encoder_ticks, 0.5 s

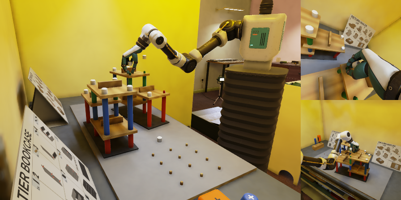R joints 43 30 79 -1 -96 40, 541 -527 280, 0 0 -100, 56 -83 0, 8, tips 15 35 125, 24 58 126, 7 58 125, -10 40 66, -21 39 59. Torso joints 447. Base. Camera 1352 179 450, -78 -55 -30, -58 82 1
2534,2393,2951,2034,950,2501,8,15,35,125,24,58,126,7,58,125,-10,40,66,-21,39,59,447,0,0,2048

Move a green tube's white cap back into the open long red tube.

2553,2394,2952,2032,932,2490,30,15,24,125,24,70,126,6,69,126,-10,40,65,-21,40,59,447,0,0,2048
